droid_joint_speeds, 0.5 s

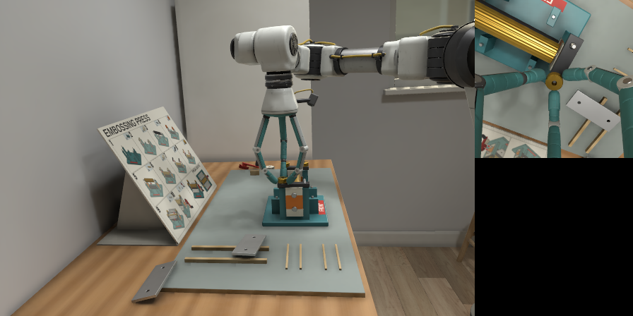R joints 96 52 -83 114 -87 96 165, 452 -162 120, 0 0 -100, 22 98 0, 24, tips 0 -18 199, 16 10 199, -15 9 199. Torso joints 278. Base. Camera 556 721 379, -1 -97 -23, -100 2 -6

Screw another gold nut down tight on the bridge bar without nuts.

[-0.02, -0.01, 0.03, 0.00, -0.01, 0.02, -1.09, 0.83, 0.000, -0.005, 0.000, 0.002, 0.001, 0.000, -0.004, 0.002, 0.000, 0.000, 0.000, 0.000, 0.000]
